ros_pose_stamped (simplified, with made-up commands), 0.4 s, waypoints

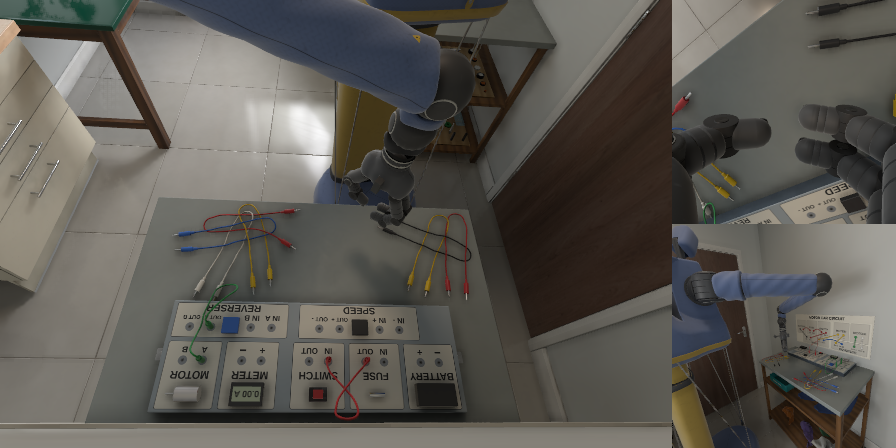R 567 -267 154, -7 -9 -99, 74 66 -11, 19, tips 0 -22 159, 15 20 160, -15 20 160. Base. Camera 961 -482 793, -49 17 -86, 21 97 8
pose: {position: {x: 0.5669, y: -0.2675, z: 0.1542}, orientation: {x: -0.406, y: -0.912, z: 0.057, w: 0.013}}
gripper: {position: 0.0194}
thumb: {thumb_x: 0.0000, thumb_y: -0.0216, thumb_z: 0.1586}
index: {index_x: 0.0152, index_y: 0.0203, index_z: 0.1600}
middle: {middle_x: -0.0152, middle_y: 0.0203, middle_z: 0.1602}
base: {forward: 0.0000, left: 0.0000, turn_left: 0.000}

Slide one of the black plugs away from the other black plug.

pose: {position: {x: 0.5382, y: -0.2134, z: 0.0893}, orientation: {x: -0.315, y: -0.947, z: 0.061, w: 0.025}}
thumb: {thumb_x: 0.0000, thumb_y: -0.0217, thumb_z: 0.1587}
index: {index_x: 0.0152, index_y: 0.0203, index_z: 0.1604}
middle: {middle_x: -0.0152, middle_y: 0.0203, middle_z: 0.1606}
